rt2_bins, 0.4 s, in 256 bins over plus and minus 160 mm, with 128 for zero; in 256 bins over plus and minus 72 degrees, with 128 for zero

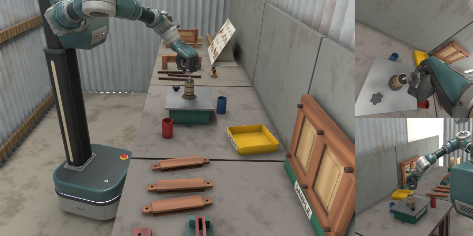R 541 -50 202, 1 1 -100, 100 -9 1, 6, tips 18 32 106, 18 61 108, 6 45 63, -10 41 57, -22 40 52. Base. Camera 826 -1180 634, -24 84 -48, 96 29 1

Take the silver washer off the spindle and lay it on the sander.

0 119 95 81 128 128 128 255 128 128 128 128 128 128 128 128 128 128 129 127 128 129 127 128 128 128
